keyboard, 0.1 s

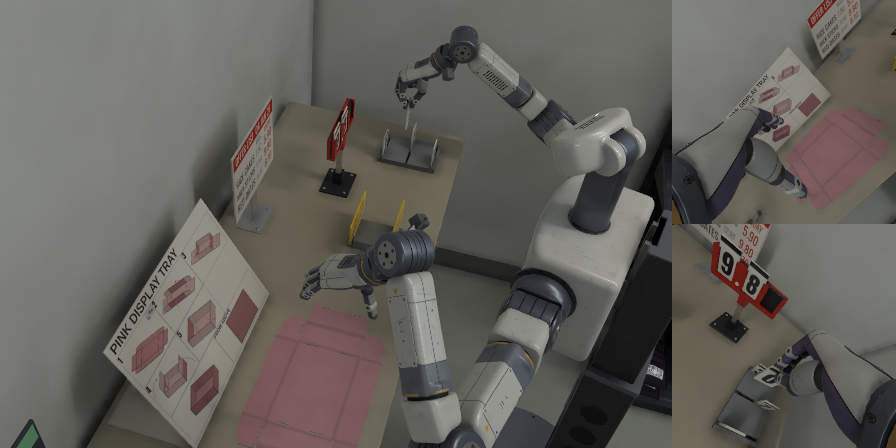R 246 1160 1629, -3 100 3, -97 -4 24, 0, tips 15 40 124, 24 53 126, 6 54 125, -10 41 58, -22 41 53. L 60 1033 851, 0 100 0, 86 0 -50, 96, tips 15 12 123, 21 -106 124, 4 -106 125, -13 -107 122, -28 -104 102. Base. Camera 2219, 3 70 71, 100 -4 0

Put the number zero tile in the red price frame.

R> a16 r16 s9 i1
